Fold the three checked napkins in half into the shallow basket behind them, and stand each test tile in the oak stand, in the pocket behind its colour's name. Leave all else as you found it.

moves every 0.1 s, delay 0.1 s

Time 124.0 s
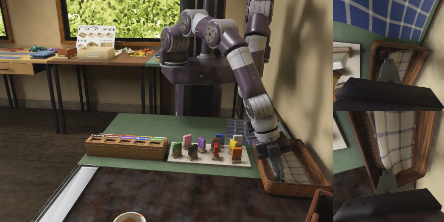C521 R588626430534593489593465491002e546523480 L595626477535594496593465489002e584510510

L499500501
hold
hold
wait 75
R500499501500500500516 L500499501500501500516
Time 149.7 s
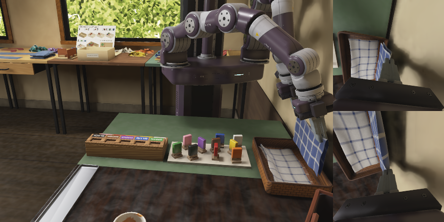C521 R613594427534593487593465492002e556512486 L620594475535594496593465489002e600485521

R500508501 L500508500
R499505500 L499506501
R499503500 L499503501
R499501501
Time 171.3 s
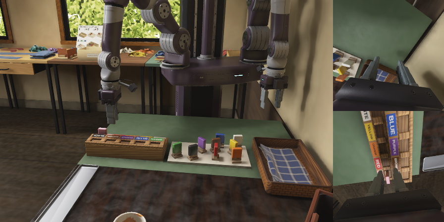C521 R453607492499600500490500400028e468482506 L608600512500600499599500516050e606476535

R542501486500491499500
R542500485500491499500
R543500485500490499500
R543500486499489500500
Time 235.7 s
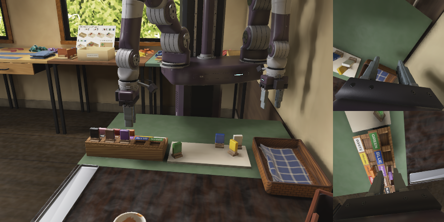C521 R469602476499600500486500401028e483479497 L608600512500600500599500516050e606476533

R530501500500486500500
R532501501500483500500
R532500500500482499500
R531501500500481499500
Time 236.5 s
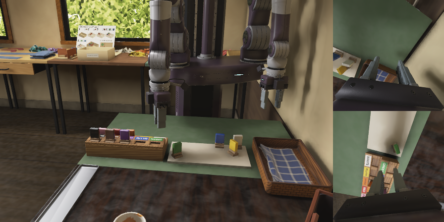C521 R497603475499600500534500406028e501478492 L608600512500600500599500516050e606476533

R532502500500482499500
R531502500500481500500
R531501500500481500500
R531501501500481499500
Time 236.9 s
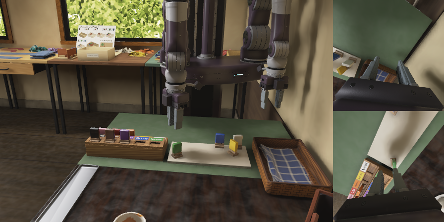C521 R510604475499600500558501419028e511479491 L608600512500600500599500516050e606476533

R531501501500481499500
R531501500499482499500
R531502500499482499500
R531502500500481500500
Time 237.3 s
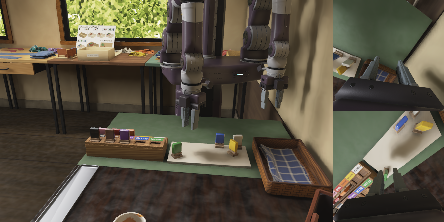C521 R524605475500600500578500438028e521479491 L608600512500600500599500516050e606476533

R531501499500481500500
R531501499500481499500
R531502500500481499500
R531502500500481499500
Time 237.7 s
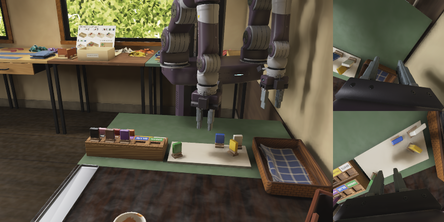C521 R537606475499600500593500462028e531481492 L608600512500600500599500516050e606476533

R530501500500482499500
R529501500500482499500
R528502500500481500500
R526504500500481500500
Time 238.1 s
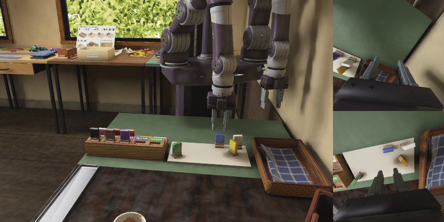C521 R550607474500600500599500489028e539483494 L608600512500600500599500516050e606476533

R523505500500482499500
R519506500500482499500
R515508500500482499500
R510509501500483500500
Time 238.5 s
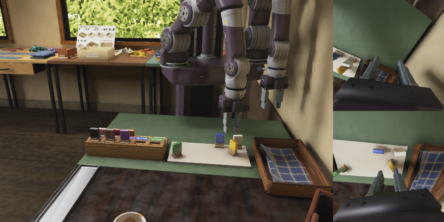C521 R560609474500600500598500518028e546486495 L608600512500600500599500516050e606476533

R506508501499486500500
R502506501499490499500
R500504500500494499500
R500502500500497500500
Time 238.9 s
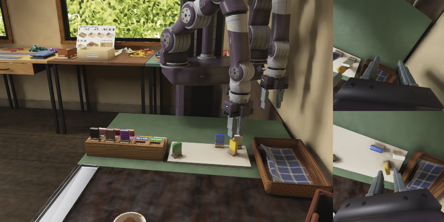C521 R563613474500600500593500538028e549490494 L608600512500600500599500516050e606476533

hold
hold
R499499501
hold
hold
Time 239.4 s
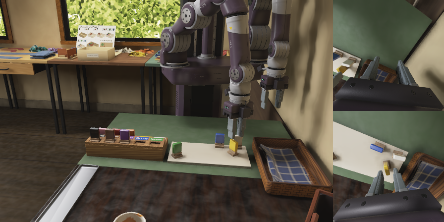C521 R564614474500600500591500540028e550490494 L608600512500600500599500516050e606476533

R499499501
R498499500
hold
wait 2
R499501501500499500500
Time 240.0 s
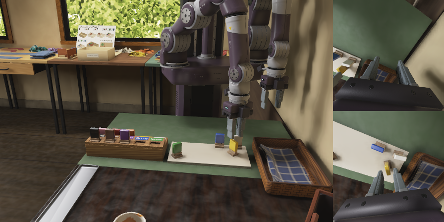C521 R563613474500600500591500540028e549490493 L608600512500600500599500516050e606476533

R498502501
R498505500500498500500
R498508500
R498510500500498500500
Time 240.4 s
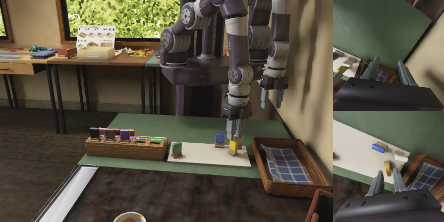C521 R563615474500600500591500542028e549491493 L608600512500600500599500516050e606476533

R498511500
R499512500
R499511501
R499509501
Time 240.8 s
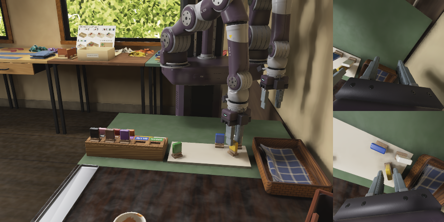C521 R562621474500600500590500544028e551496490 L608600512500600500599500516050e606476533

R500505500
R500502501
hold
hold
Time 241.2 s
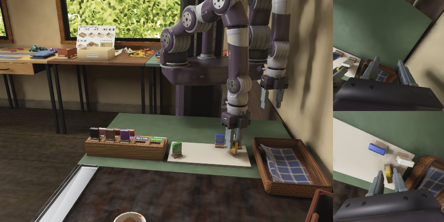C521 R562623474500600500590500544028e551498489 L608600512500600500599500516050e606476533

R500499500500500500496
hold
R499500501500500500496
R499500501500500499496
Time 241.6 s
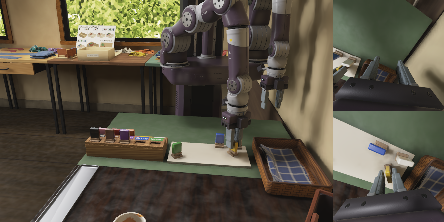C521 R562623474500600500590500544024e551498489 L608600512500600500599500516050e606476533

R499499501500500499496
R500499500499500500496
R500499500499500500496
R500499501500500500496
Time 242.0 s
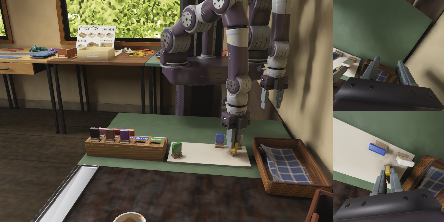C521 R562623474500600500590500544014e551498489 L608600512500600500599500516050e606476533

R499499501500500500496
R499499500500500500497
hold
R500499501500500500497
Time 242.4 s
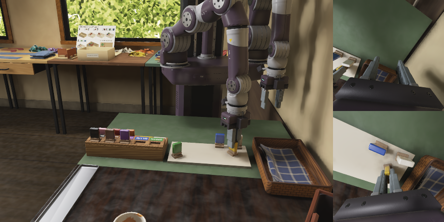C521 R562623474500600500590500544013e551498489 L608600512500600500599500516050e606476533

R500499501500500500497
R500499501500500500497
R499499501500500500497
R499499501500500500497
R500499500500500500497
R500499500500500500497
R499499501500500500497
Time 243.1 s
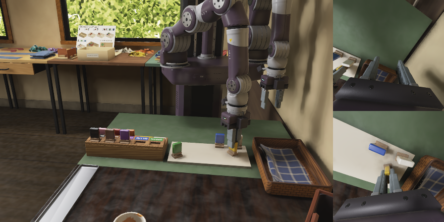C521 R562623474500600500590500544012e551498489 L608600512500600500599500516050e606476533

R499498501500500500497
R500495501500500500497
R500491501500500500497
R499488501499500500497
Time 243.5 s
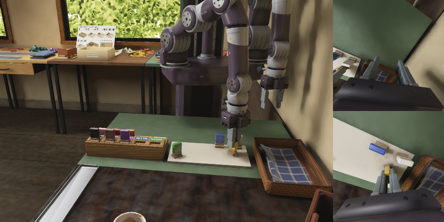C521 R562622474500600500590500544012e551498489 L608600512500600500599500516050e606476533

R499484500499500500497
R499481501500500500497
R499478501500502500497
R499476501500506500497
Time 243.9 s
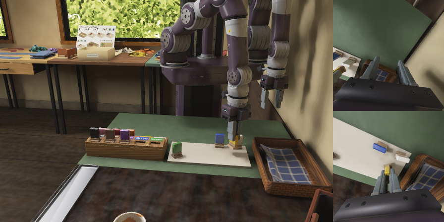C521 R562615474500600500590500543012e549492492 L608600512500600500599500516050e606476533

R497473501501510500497
R494473502501514500497
R486478504500517500497
R479483505500518500497
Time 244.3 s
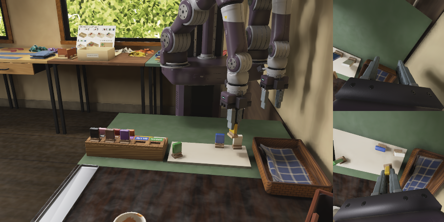C521 R560604474500600500596500527012e545483497 L608600512500600500599500516050e606476533

R474490506500519500497
R472496506500519500497
R471499507500519500497
R470499507501519500497
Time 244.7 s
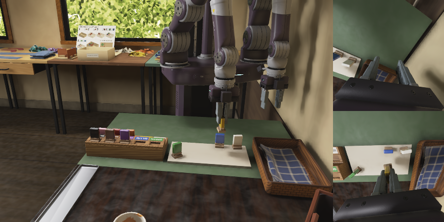C521 R549600476501600500600499499012e538478499 L608600512500600500599500516050e606476533

R471499507501518500497
R471499507500519501497
R471499507500519501497
R471499507500519500505
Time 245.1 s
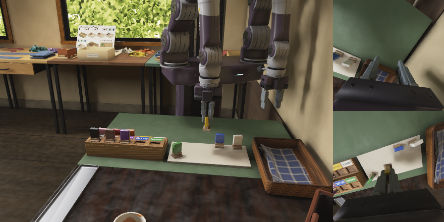C521 R536600479500600500596500471012e530476498 L608600512500600500599500516050e606476533

R470500507500518500500
R470500507500518501500
R471500507500519501500
R471500507500519501500
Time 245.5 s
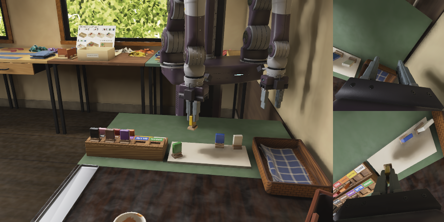C521 R524600482500600500584500445012e522475497 L608600512500600500599500516050e606476533

R470499507500519500500
R470499507500519500500
R471499507500518500500
R471500507500518500500
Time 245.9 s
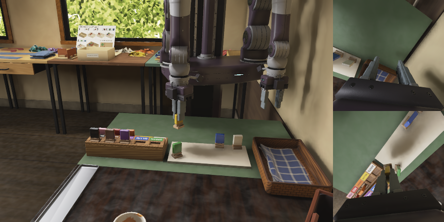C521 R511600484501600500565500424012e512474497 L608600512500600500599500516050e606476533

R470501507500519500500
R470501508500519501500
R471502508500519501500
R472503508500519501500
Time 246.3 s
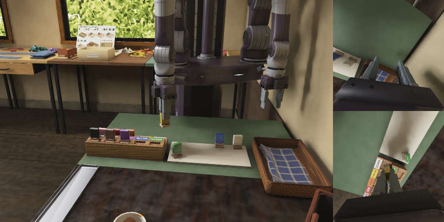C521 R499600487501600500541500409012e502474498 L608600512500600500599500516050e606476533

R472504508500519500500
R472505508500519500500
R475510508500518501500
R479515506499518501500
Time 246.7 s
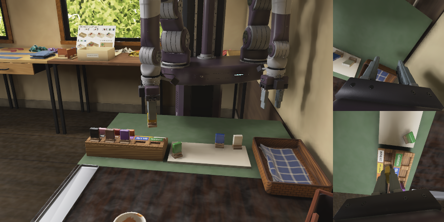C521 R488601489501600500516500401012e492475499 L608600512500600500599500516050e606476533

R485518505499517501500
R491519504500514500500
R495518502500510500500
R498516501499506500500
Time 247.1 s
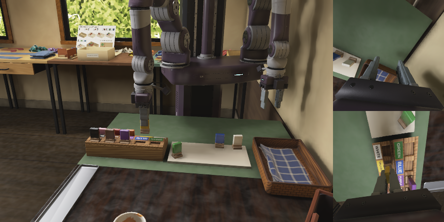C521 R481610491500600501490501401012e484482496 L608600512500600500599500516050e606476533

R499513501499503500500
R500509501
R500506501
R500504501
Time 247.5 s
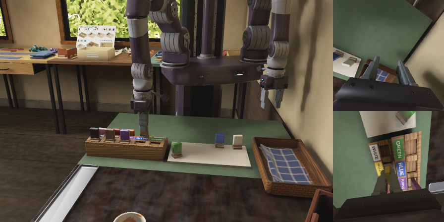C521 R480615491500600500486500401012e481488493 L608600512500600500599500516050e606476533

Re511503517
Re512501518
Re513500518
Re512500518
Re512500518
Re512501518
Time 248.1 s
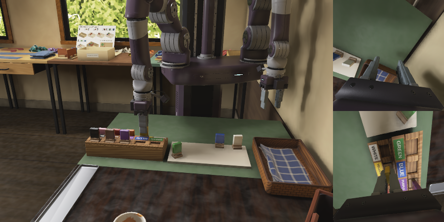C521 R480616491500600500486500401012e480489492 L608600512500600500599500516050e606476533

hold
hold
hold
R500500500
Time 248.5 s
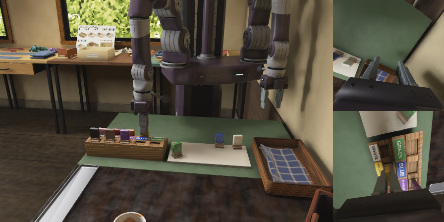C521 R480616491500600500486500401012e483489497 L608600512500600500599500516050e606476533

R500502500
R500503501
R500504501
R500506501
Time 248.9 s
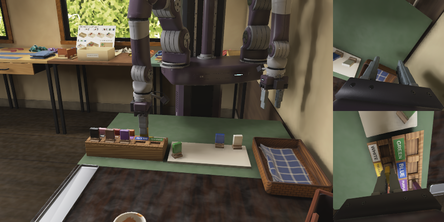C521 R480618491500600500486500401012e482490496 L608600512500600500599500516050e606476533

R500507501
R501507501
R501505501
R500503500
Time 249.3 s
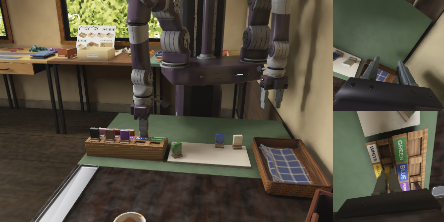C521 R480621491500600500486500401012e481493494 L608600512500600500599500516050e606476533

R500502500
hold
hold
R500501500500500500510
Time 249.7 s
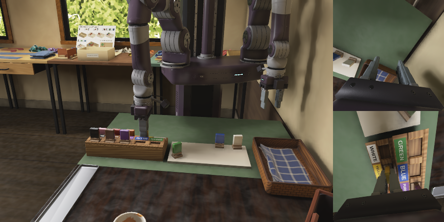C521 R480621491500600500486500401012e482494494 L608600512500600500599500516050e606476533

R500500500
hold
R500498501
R500493501
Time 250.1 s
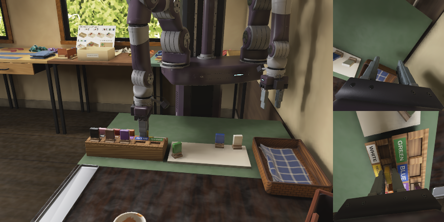C521 R480621491500600500486500401022e482494494 L608600512500600500599500516050e606476533

R500487501499500500506
R502478501
R505470500
R517471501
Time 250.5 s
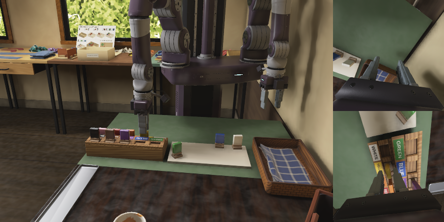C521 R480614491500600499486499401028e483489497 L608600512500600500599500516050e606476533

R530476500
R540486499501501499500
R545495499
R546499498
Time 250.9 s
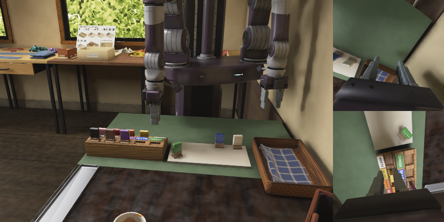C521 R491606491500600499485499401028e494480500 L608600512500600500599500516050e606476533

R547498498
R548497498
R548498497
R547498497
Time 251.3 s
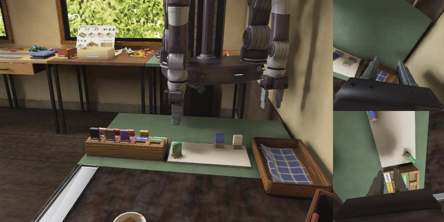C521 R513607490499600500485500401028e511480498 L608600512500600500599500516050e606476533

R547498497
R548498497
R548499497
R547500497e533503508
